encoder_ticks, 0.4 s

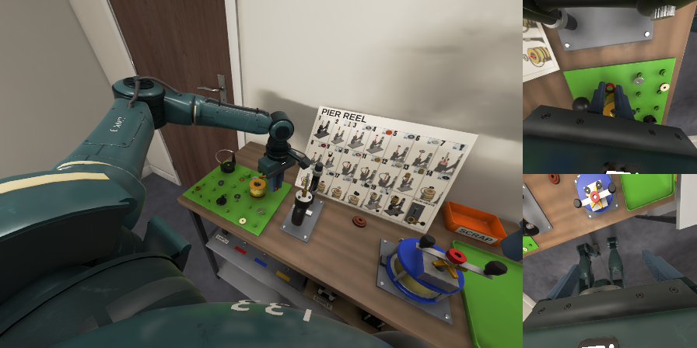R joints 131 45 -94 119 -52 98 -105, 317 -154 317, 0 0 -100, 0 -100 0, 110. L joints 102 53 -113 101 94 -75 -58, 465 270 73, 0 0 -100, -97 24 0, 17. Torso joints 332. Base. Head 37 40. Camera 97 51 482, 61 46 -64, 60 -80 0
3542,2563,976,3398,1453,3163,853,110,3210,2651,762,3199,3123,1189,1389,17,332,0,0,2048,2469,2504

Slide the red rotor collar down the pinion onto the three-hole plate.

3541,2564,975,3400,1451,3161,854,110,3304,2624,814,3244,3205,1086,1455,0,333,0,0,2048,2467,2504
